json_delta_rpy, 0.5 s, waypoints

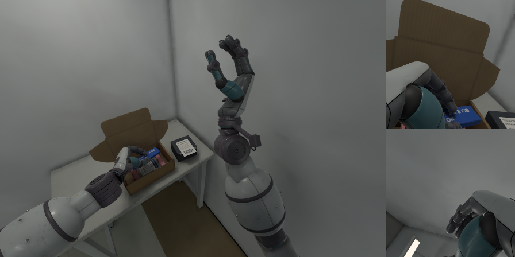R 547 -163 613, 32 51 80, 56 -78 28, 46, tips 21 25 153, 30 91 155, 6 92 154. L 668 117 135, 46 -62 -64, -87 -44 -20, 26, tips 23 -35 153, 30 -71 151, 5 -91 156. Base. Camera 162 -16 711, 75 -15 -65, -20 -98 0

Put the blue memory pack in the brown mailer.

{"right": {"position": {"x": 0.3, "y": -0.3, "z": -0.2}, "grip": 0.38, "thumb": {"thumb_x": 0.0, "thumb_y": -0.1, "thumb_z": 0.0}, "index": {"index_x": 0.0, "index_y": 0.2, "index_z": 0.0}, "middle": {"middle_x": 0.0, "middle_y": 0.3, "middle_z": 0.0}}, "left": {"position": {"x": 4.8, "y": 3.3, "z": -23.5}, "rotation": {"roll": 0.0, "pitch": 0.0, "yaw": 0.4}, "grip": 0.08, "thumb": {"thumb_x": -1.0, "thumb_y": -18.5, "thumb_z": -5.2}, "index": {"index_x": 0.0, "index_y": 2.5, "index_z": 0.0}, "middle": {"middle_x": 1.0, "middle_y": 17.5, "middle_z": -5.6}}, "base": {"forward": 0.1, "left": -0.1, "turn_left": 0.0}}
